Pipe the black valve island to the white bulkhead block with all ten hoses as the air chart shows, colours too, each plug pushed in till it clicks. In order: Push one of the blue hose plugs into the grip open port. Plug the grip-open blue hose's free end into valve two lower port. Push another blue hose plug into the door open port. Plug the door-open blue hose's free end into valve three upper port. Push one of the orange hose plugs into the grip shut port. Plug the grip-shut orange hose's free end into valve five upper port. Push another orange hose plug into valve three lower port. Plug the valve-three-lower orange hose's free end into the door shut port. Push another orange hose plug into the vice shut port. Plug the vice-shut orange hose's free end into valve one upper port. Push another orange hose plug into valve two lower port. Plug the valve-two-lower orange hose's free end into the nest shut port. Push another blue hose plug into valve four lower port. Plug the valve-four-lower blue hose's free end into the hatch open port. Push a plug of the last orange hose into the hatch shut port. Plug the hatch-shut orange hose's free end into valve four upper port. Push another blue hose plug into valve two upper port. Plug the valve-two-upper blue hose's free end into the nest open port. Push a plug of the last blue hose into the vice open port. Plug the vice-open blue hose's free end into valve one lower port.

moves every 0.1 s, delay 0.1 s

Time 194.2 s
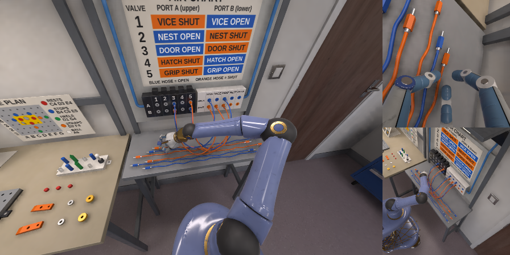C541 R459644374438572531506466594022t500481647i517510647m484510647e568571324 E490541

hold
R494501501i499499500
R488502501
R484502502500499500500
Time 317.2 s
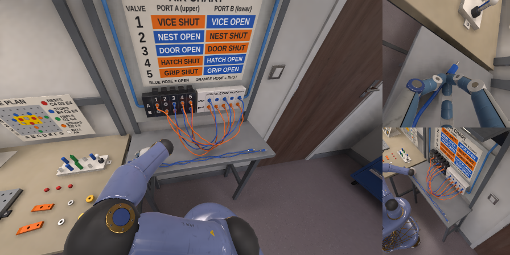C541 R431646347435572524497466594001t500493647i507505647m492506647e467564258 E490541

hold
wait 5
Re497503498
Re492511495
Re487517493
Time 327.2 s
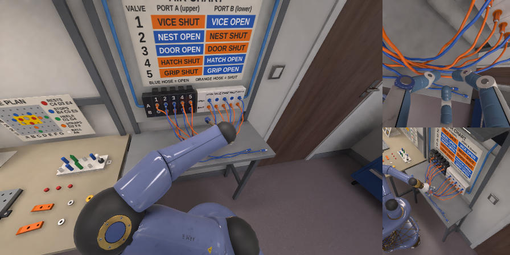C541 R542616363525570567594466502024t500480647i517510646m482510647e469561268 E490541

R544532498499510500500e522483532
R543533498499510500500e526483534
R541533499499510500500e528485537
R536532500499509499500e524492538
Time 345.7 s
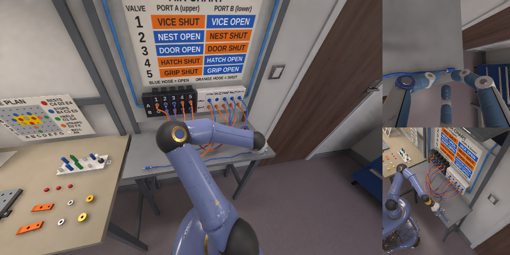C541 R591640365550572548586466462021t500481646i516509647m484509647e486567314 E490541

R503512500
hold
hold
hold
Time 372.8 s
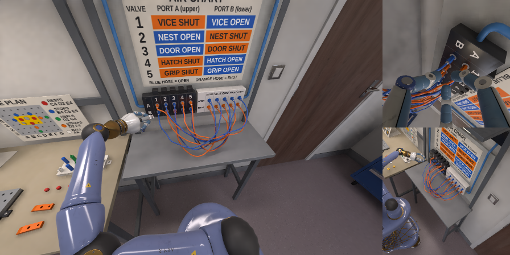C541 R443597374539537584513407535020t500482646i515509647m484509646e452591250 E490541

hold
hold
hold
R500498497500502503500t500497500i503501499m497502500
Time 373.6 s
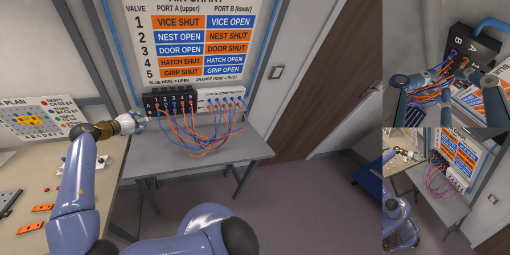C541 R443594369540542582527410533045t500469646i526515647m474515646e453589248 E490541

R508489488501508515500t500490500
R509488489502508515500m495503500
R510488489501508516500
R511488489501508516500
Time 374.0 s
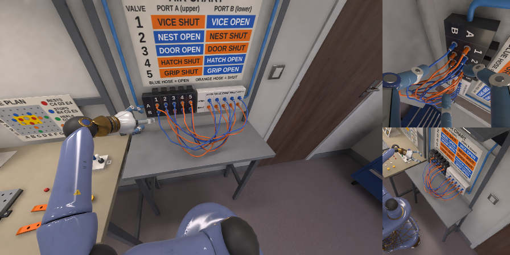C541 R446589363538550578553419526066t500459646i535520646m465520646e456585246 E490541

R511487490501508516500
R511486489501509516500
R511486488501508515500
R510487488501507514500
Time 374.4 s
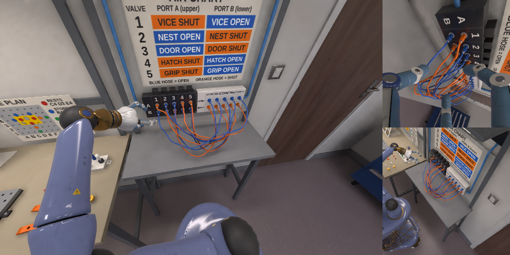C541 R450584359535556575571432518066t500459646i535520646m464521646e458580243 E490541

R509488489501507512500
R507491491501506509500
R504493493501504507500
R502496496
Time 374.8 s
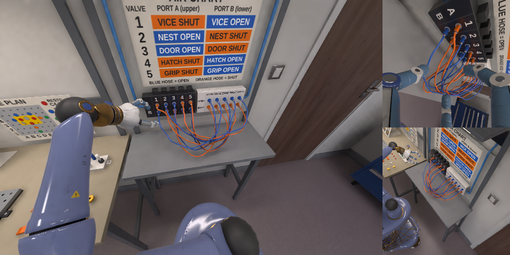C541 R453580355532560573581443511066t500459646i535520646m464521646e461578241 E490541

hold
hold
hold
hold
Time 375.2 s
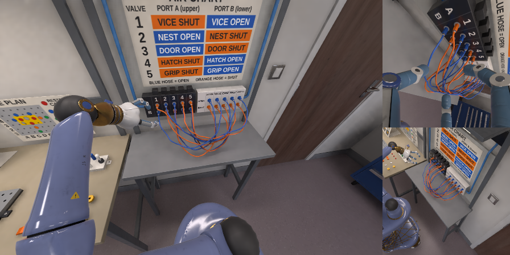C541 R453580355532560573582443511066t500459646i535520646m464521646e461578241 E490541

hold
hold
hold
hold
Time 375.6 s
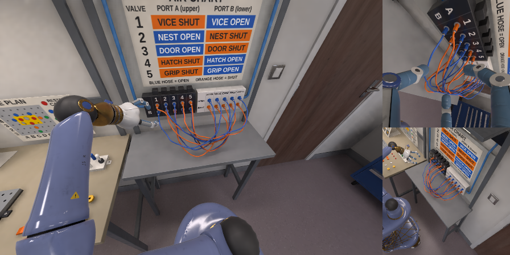C541 R453580355532560573582443511066t500459646i535520646m464521646e461578241 E490541

done
